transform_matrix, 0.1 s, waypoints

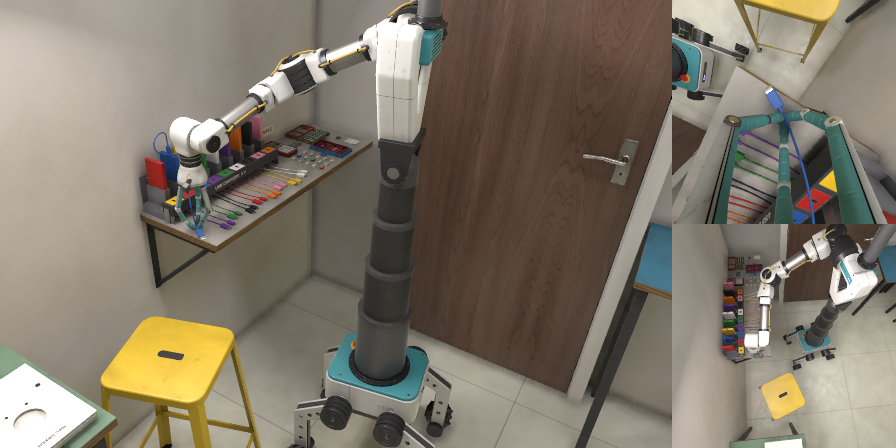R 566 103 837, 0 0 -100, 99 -15 0, 0, tips 0 -5 200, 5 3 200, -5 3 200. Base. Camera -278 1327 1737, 27 -81 -52, -94 -34 4
matrix: 0.152 0.988 0.004 0.566 0.988 -0.152 0.002 0.103 0.002 0.004 -1.000 0.837; gripper: 0.000; thumb: 0.000 -0.005 0.200; index: 0.005 0.003 0.200; middle: -0.005 0.003 0.200
base: 0.000 0.000 0.000

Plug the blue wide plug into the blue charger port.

matrix: 0.142 0.990 0.000 0.558 0.990 -0.142 -0.003 0.104 -0.003 0.000 -1.000 0.852; thumb: 0.000 0.003 0.197; index: -0.003 -0.001 0.196; middle: 0.002 -0.001 0.197
